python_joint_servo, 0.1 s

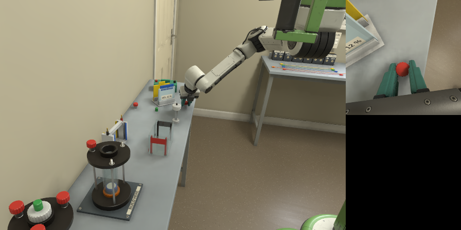R joints 75 83 -130 106 37 -66 -59, 774 -330 29, 22 -44 -87, -90 -44 -1, 24. Torso joints 550. Base. Camera 546 929 619, 20 -86 -46, -97 -25 5
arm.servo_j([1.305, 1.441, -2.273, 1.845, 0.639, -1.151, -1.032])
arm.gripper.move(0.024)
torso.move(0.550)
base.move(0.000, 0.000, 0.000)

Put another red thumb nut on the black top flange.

arm.servo_j([1.323, 1.507, -2.227, 1.981, 0.685, -1.235, -1.007])
arm.gripper.move(0.019)
